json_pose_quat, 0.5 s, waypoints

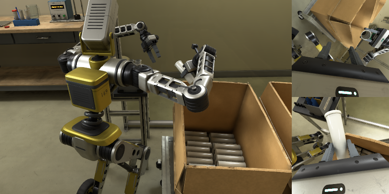R 294 -350 937, 35 55 -76, 84 -55 -1, 41. L 374 -136 967, -35 -61 -71, -32 -64 70, 57. Base. Camera -796 -694 1483, 75 41 -51, 46 -89 -4
{"right": {"position": [0.294, -0.350, 0.937], "rotation": [0.168, -0.826, -0.444, -0.302], "gripper": 0.041}, "left": {"position": [0.374, -0.136, 0.967], "rotation": [0.364, 0.898, -0.223, -0.105], "gripper": 0.057}, "base": [0.000, 0.000, 0.000]}

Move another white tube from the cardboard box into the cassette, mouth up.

{"right": {"position": [0.295, -0.345, 0.939], "rotation": [0.169, -0.821, -0.453, -0.303], "gripper": 0.028}, "left": {"position": [0.354, -0.245, 0.988], "rotation": [0.504, 0.820, -0.232, -0.143], "gripper": 0.063}}
